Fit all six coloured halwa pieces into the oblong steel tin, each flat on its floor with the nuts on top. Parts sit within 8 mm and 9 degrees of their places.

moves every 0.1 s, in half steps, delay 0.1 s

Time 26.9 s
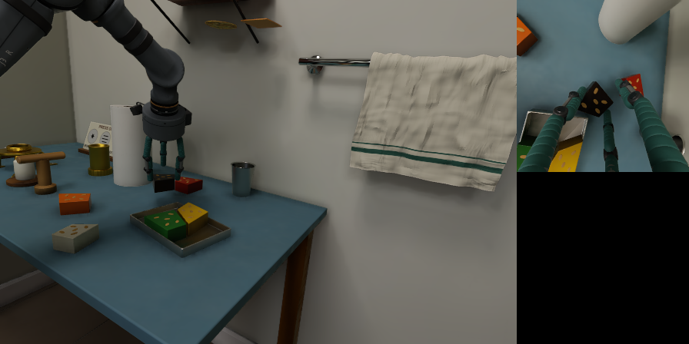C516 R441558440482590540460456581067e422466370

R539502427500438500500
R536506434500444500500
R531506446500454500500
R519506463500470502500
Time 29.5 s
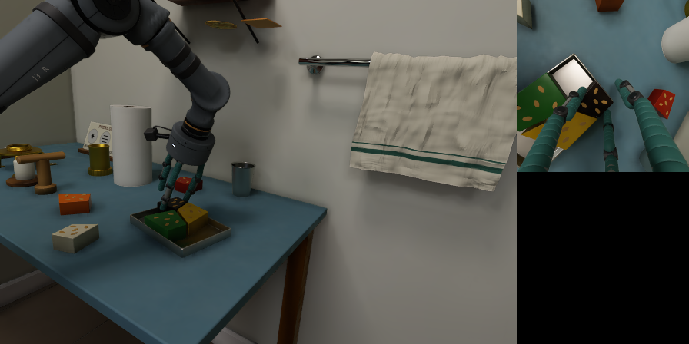C516 R450569424466591526425458551068e439473368

hold
hold
hold
R500494500
R500488500
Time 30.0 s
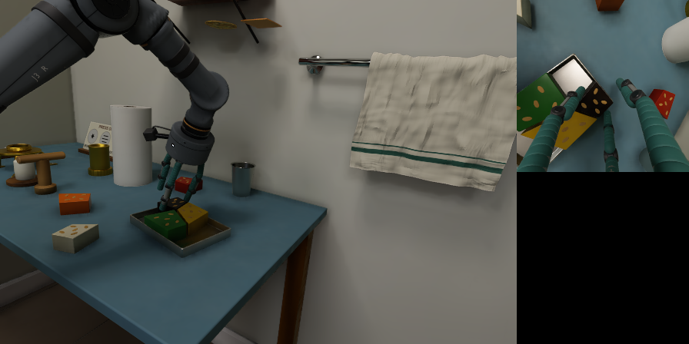C516 R450568424467591526425458551072e439473368

R500482500
R494478499498498500500
R472482498500488492500
R445490498501476486510
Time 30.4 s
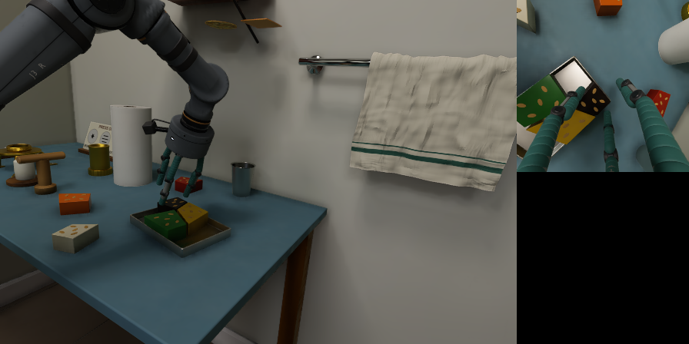C516 R448564423468592524422460548072e435470367

R419496496501464480500
R405500494500456475500
R397500495500452473500
R395502494498450475500
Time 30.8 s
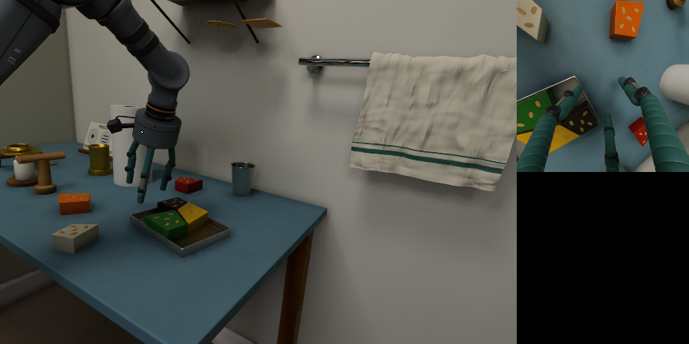C516 R428564422478596517405475521082e418463367

R397504493495452476500
R401508493493452478500
R401512493492452480500
R403512494492454482500
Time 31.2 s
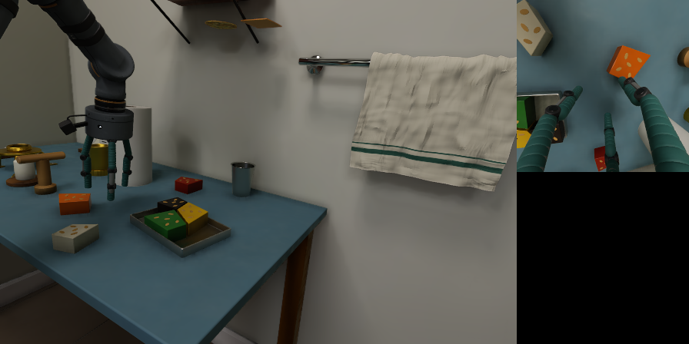C516 R405566421491599507401493485082e400460369

R419510494491462486500
R438510494492470490500
R464508498495480495500
R482504498497490497500
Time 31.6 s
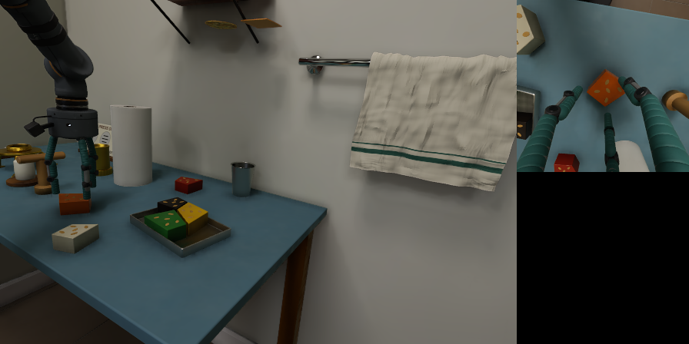C516 R391568420500600501407500462082e389460372

R494502499
hold
hold
hold
R500502500500500500497
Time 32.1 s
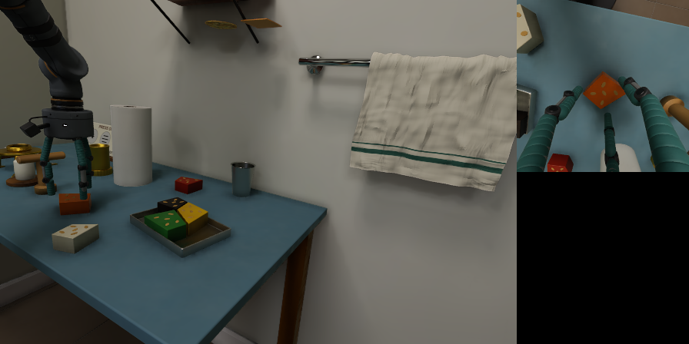C516 R390568420500600500408500461082e388460372

R500504500
R500508498502500500500
R499510498
R500510500
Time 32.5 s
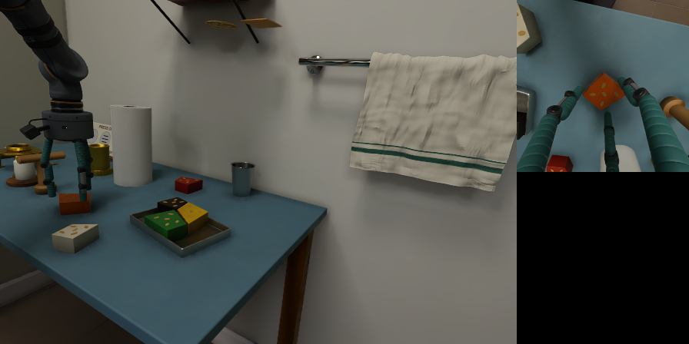C516 R390570420500600501408500461079e388461372

R500508500
R500506500
hold
hold
